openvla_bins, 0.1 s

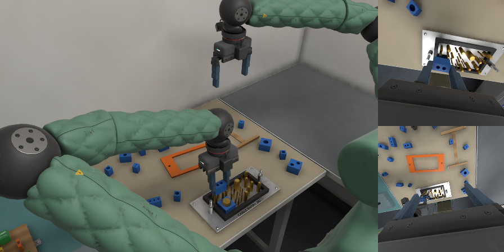R 130 -153 1031, 2 79 61, 80 -37 47, 110. L 91 173 993, 7 85 52, 84 -34 43, 41. Camera 1653, -1 -79 -61

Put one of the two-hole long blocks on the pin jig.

128 128 128 128 128 128 255 132 129 133 128 127 127 71
